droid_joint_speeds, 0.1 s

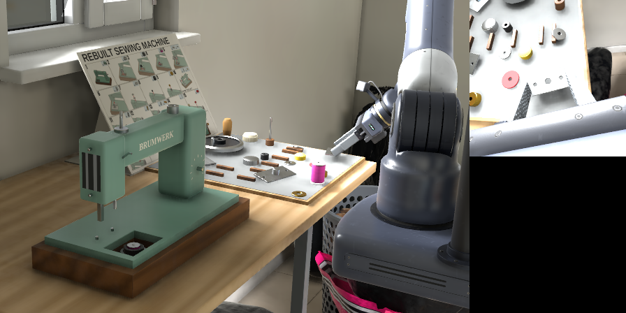R joints 73 53 88 62 56 -131, 352 -404 42, 71 17 -68, 23 -97 0, 57. Torso joints 513. Base. Camera -222 1313 558, 43 -85 -29, -89 -46 4

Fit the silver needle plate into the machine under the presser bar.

[-0.25, -0.53, 0.57, 0.10, -0.24, 0.13, 0.58, -0.001, 0.000, 0.000, 0.00]
